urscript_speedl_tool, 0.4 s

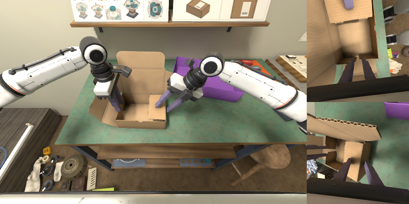R 45 434 316, -50 87 3, 87 50 -3, 50. L -155 434 325, 5 100 1, -4 1 -100, 28. Base. Head 0 52. Camera 515, 0 78 62, 100 0 0

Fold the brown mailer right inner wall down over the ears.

speedl(in_tool([0.001, 0.010, 0.032, -0.18, -0.01, 0.01]), a=5) # right
rq_move(156) # right
speedl(in_tool([0.000, 0.001, 0.000, 0.00, 0.00, 0.00]), a=5) # left
rq_move(198) # left
set_base([0.000, 0.000, 0.000])
set_head([0.00, 0.00])
